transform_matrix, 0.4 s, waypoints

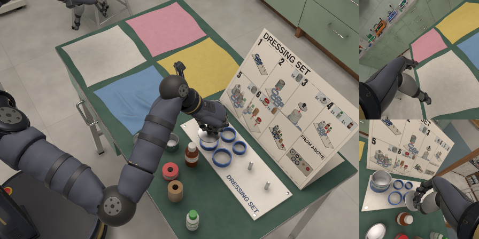R 548 -453 980, -1 0 -100, 82 -57 -1, 13, tips 15 31 124, 24 57 124, 6 61 125, -10 43 56, -22 42 51. L 512 173 977, 0 0 -100, -100 0 0, 96, tips 15 12 123, 21 -106 124, 4 -106 125, -13 -107 122, -28 -104 102. Base. Camera 99 -890 1895, 35 46 -82, 79 -61 0
right matrix: 0.574 0.819 -0.006 0.548 0.819 -0.574 0.001 -0.453 -0.003 -0.005 -1.000 0.980; gripper: 0.013; thumb: 0.015 0.031 0.124; index: 0.024 0.057 0.124; middle: 0.006 0.061 0.125; ring: -0.010 0.043 0.056; little: -0.022 0.042 0.051
left matrix: 0.000 -1.000 0.000 0.512 -1.000 0.000 0.001 0.173 -0.001 0.000 -1.000 0.977; gripper: 0.096; thumb: 0.015 0.012 0.123; index: 0.021 -0.106 0.124; middle: 0.004 -0.106 0.125; ring: -0.013 -0.107 0.122; little: -0.028 -0.104 0.102
base: 0.000 0.000 0.000

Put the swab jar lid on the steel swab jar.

right matrix: 0.405 0.914 0.003 0.625 0.914 -0.405 -0.001 -0.386 0.000 0.003 -1.000 0.979; gripper: 0.000; thumb: 0.016 0.046 0.119; index: 0.023 0.052 0.123; middle: 0.006 0.053 0.122; little: -0.022 0.041 0.051
left matrix: 0.001 -1.000 0.000 0.512 -1.000 -0.001 0.000 0.173 0.000 0.000 -1.000 0.977
